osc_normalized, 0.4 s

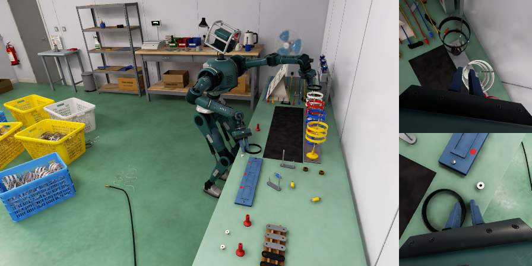R 458 -466 16, 41 -30 -86, -58 -82 0, 22. L 650 163 277, 21 45 -87, 90 -43 0, 15. Base. Camera 1043 -1742 887, -52 71 -47, 83 56 -6

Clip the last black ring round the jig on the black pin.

[-0.001, -0.001, -0.001, 0.000, 0.000, 0.000, 1.00, 0.000, 0.000, 0.000, 0.000, 0.000, 0.000, 0.72, 0.000, 0.000, 0.000]
